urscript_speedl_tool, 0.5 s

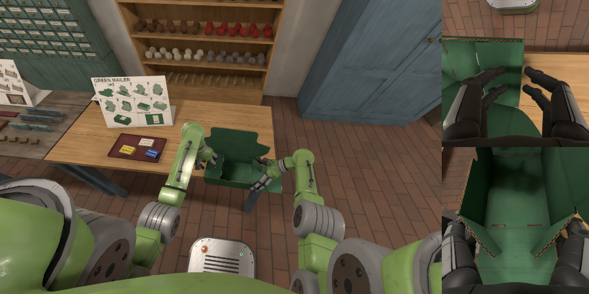R 170 774 359, -68 73 8, 13 1 99, 126, tips 18 -83 141, 18 84 141, -18 78 144, -18 -79 144. L -66 715 387, 15 99 2, -98 15 15, 30, tips 19 22 147, 18 -24 148, -18 -21 147, -18 22 147. Base. Camera 808, 0 82 57, 100 0 0

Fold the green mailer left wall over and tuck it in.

speedl(in_tool([0.000, 0.000, 0.000, 0.00, 0.00, 0.00]), a=5) # right
rq_move(0) # right
set_thumb([0.000, -0.001, -0.002]) # right
set_index([0.000, 0.000, -0.001]) # right
set_middle([0.000, 0.009, -0.007]) # right
set_ring([0.000, -0.009, -0.007]) # right
speedl(in_tool([0.001, 0.000, -0.002, 0.04, 0.00, 0.00]), a=5) # left
rq_move(196) # left
set_thumb([0.000, 0.000, 0.000]) # left
set_index([0.000, 0.005, -0.003]) # left
set_middle([0.000, 0.000, 0.000]) # left
set_ring([0.000, 0.000, 0.000]) # left
set_base([0.000, 0.000, 0.000])
